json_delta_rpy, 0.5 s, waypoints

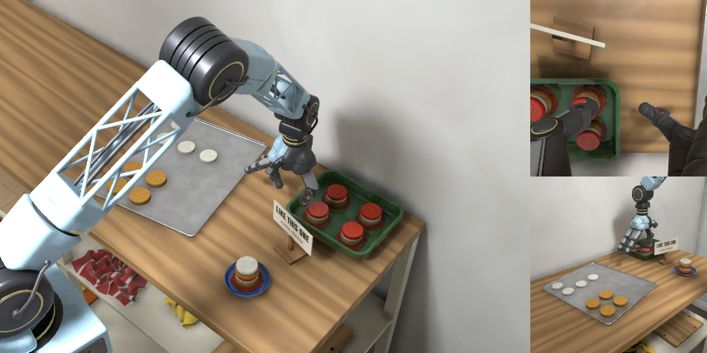R 804 88 948, 1 1 -100, -13 99 1, 63, tips 0 -44 176, 30 125 157, 0 42 178, -30 125 157. Base. Camera -40 -786 2195, 46 54 -70, 76 -64 1

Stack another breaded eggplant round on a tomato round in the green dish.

{"arm": {"position": {"x": -104.2, "y": 163.8, "z": -1.5}, "rotation": {"roll": 0.3, "pitch": 0.4, "yaw": -14.2}, "grip": 0.43, "thumb": {"thumb_x": 0.0, "thumb_y": -1.6, "thumb_z": 0.0}, "index": {"index_x": 0.0, "index_y": -0.4, "index_z": 0.4}, "middle": {"middle_x": 0.0, "middle_y": 1.3, "middle_z": 0.0}, "ring": {"ring_x": 0.0, "ring_y": 0.5, "ring_z": -0.2}}}
